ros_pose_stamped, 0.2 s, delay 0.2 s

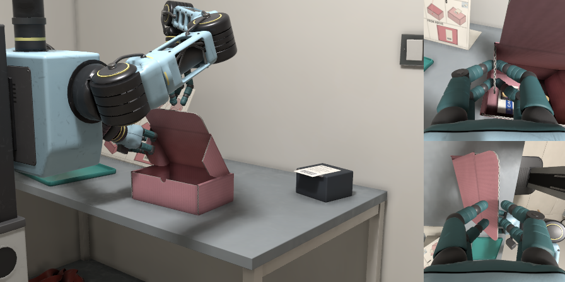R 477 -5 288, -12 -2 -99, -99 -1 12, 20, tips 19 -18 131, 19 18 131, -19 18 131, -19 -18 131. L 495 104 147, 90 7 -42, 11 -99 8, 0, tips 19 7 129, 19 -6 129, -19 -6 129, -19 6 129. Base. Camera -656 -1004 485, 78 60 -20, 61 -79 0
right_pose: {position: {x: 0.4765, y: -0.0052, z: 0.2875}, orientation: {x: 0.710, y: -0.702, z: -0.039, w: 0.049}}
right_gripper: {position: 0.0199}
right_thumb: {thumb_x: 0.0186, thumb_y: -0.0178, thumb_z: 0.1312}
right_index: {index_x: 0.0186, index_y: 0.0183, index_z: 0.1312}
right_middle: {middle_x: -0.0186, middle_y: 0.0180, middle_z: 0.1308}
right_ring: {ring_x: -0.0186, ring_y: -0.0179, ring_z: 0.1309}
left_pose: {position: {x: 0.4953, y: 0.1044, z: 0.1470}, orientation: {x: 0.841, y: 0.070, z: 0.537, w: 0.005}}
left_gripper: {position: 0.0000}
left_thumb: {thumb_x: 0.0186, thumb_y: 0.0067, thumb_z: 0.1288}
left_index: {index_x: 0.0186, index_y: -0.0059, index_z: 0.1291}
left_middle: {middle_x: -0.0186, middle_y: -0.0061, middle_z: 0.1289}
left_ring: {ring_x: -0.0186, ring_y: 0.0064, ring_z: 0.1289}
base: {forward: 0.0000, left: 0.0000, turn_left: 0.000}

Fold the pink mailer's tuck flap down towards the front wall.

right_pose: {position: {x: 0.4771, y: 0.0057, z: 0.2740}, orientation: {x: 0.706, y: -0.705, z: -0.042, w: 0.045}}
right_thumb: {thumb_x: 0.0186, thumb_y: -0.0170, thumb_z: 0.1314}
right_index: {index_x: 0.0186, index_y: 0.0184, index_z: 0.1312}
right_middle: {middle_x: -0.0186, middle_y: 0.0179, middle_z: 0.1308}
right_ring: {ring_x: -0.0186, ring_y: -0.0180, ring_z: 0.1309}
left_pose: {position: {x: 0.4970, y: 0.1045, z: 0.1462}, orientation: {x: 0.841, y: 0.070, z: 0.537, w: 0.003}}
left_thumb: {thumb_x: 0.0186, thumb_y: -0.0105, thumb_z: 0.1194}
left_index: {index_x: 0.0186, index_y: 0.0248, index_z: 0.1064}
left_middle: {middle_x: -0.0186, middle_y: 0.0239, middle_z: 0.1069}
left_ring: {ring_x: -0.0186, ring_y: -0.0235, ring_z: 0.1079}
base: {forward: 0.0002, left: 0.0002, turn_left: 0.001}
